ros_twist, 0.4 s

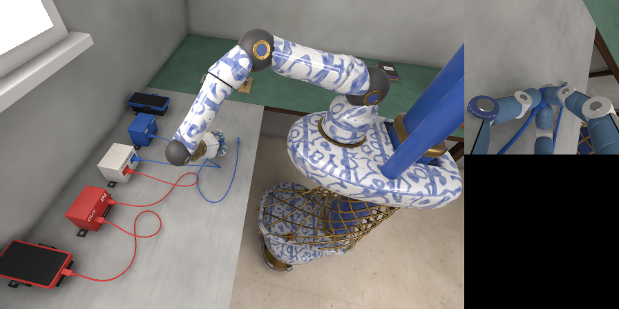R 468 61 833, -28 -78 -57, -91 2 41, 6, tips 0 -9 146, 10 6 147, -9 8 146. Base. Camera 344 624 1447, 9 -64 -76, -98 -19 5

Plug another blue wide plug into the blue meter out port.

twist: {linear: {x: 0.094, y: -0.029, z: 0.077}, angular: {x: 0.12, y: -0.46, z: 0.89}}
gripper: {position: 0.000}
thumb: {thumb_x: 0.000, thumb_y: 0.000, thumb_z: 0.000}
index: {index_x: 0.002, index_y: 0.002, index_z: 0.001}
middle: {middle_x: 0.000, middle_y: 0.000, middle_z: 0.000}
cmd_vel: {linear: {x: 0.000, y: 0.000}, angular: {z: 0.000}}
